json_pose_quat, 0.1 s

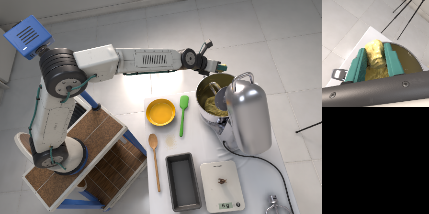R 577 707 289, 41 64 -65, 87 -7 48, 31. Camera 828 171 1120, -37 24 -90, 76 64 -14
{"arm": {"position": [0.577, 0.707, 0.289], "rotation": [0.067, -0.604, -0.677, -0.415], "gripper": 0.031}}

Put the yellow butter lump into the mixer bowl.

{"arm": {"position": [0.602, 0.719, 0.291], "rotation": [-0.004, -0.634, -0.663, -0.397], "gripper": 0.030}}
